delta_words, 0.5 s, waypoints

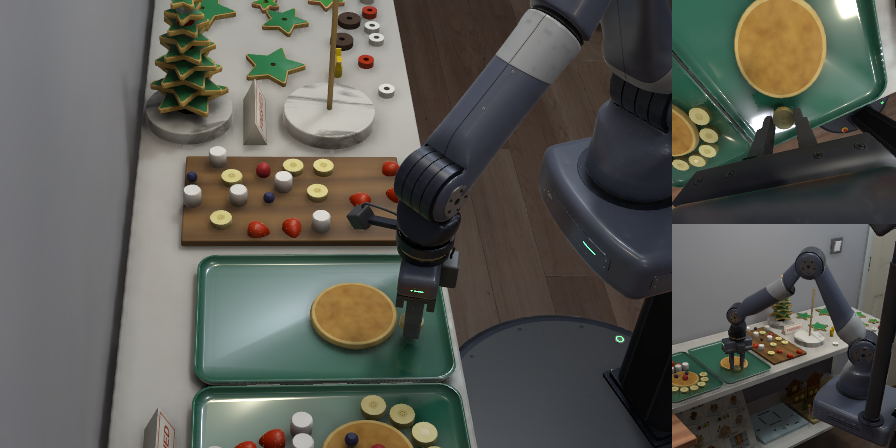R 153 1038 964, 0 100 1, 16 -1 99, 29. Base. Camera 1081, 4 68 74, 100 -5 0

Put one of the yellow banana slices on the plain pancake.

R right 1 down 23 near 1 tipaway 0 close 1
